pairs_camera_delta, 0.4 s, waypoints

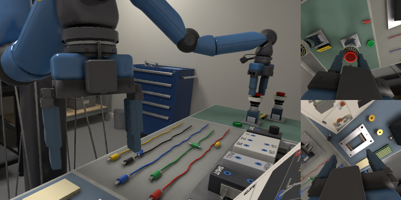R -70 65 295, 3 99 11, -88 8 -47, 94. L 455 -32 944, -7 97 21, -92 2 -40, 46. Base. Camera 273, 7 -98 -21

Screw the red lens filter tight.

R: position x=+0 y=+0 z=+0 | L: position x=+0 y=+0 z=+0 rotation rx=+3.8 ry=-52.2 rz=-11.2 | base forward=+0 left=+0 turn_left=+0.0
